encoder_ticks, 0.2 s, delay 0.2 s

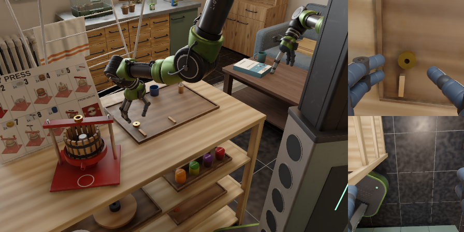R joints 7 27 57 33 -106 53, 595 -224 144, 5 2 -100, 52 -85 1, 126, tips 0 -75 146, 12 74 147, -12 74 147. L joints 47 11 67 34 -91 67, 405 489 60, -3 6 -100, 46 -88 -6, 56, tips 0 37 146, 12 -36 147, -12 -36 147. Torso joints 816. Base. Camera -570 470 718, 82 -12 -56, -15 -99 0
2131,2359,2692,2426,839,2655,126,0,-75,146,12,74,147,-12,74,147,2582,2171,2812,2436,1010,2814,56,0,37,146,12,-36,147,-12,-36,147,816,0,0,2048

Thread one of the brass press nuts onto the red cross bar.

2131,2359,2692,2426,839,2655,126,0,-75,146,12,74,147,-12,74,147,2582,2196,2709,2437,1075,2770,44,0,30,145,12,-32,146,-12,-31,146,816,0,0,2048
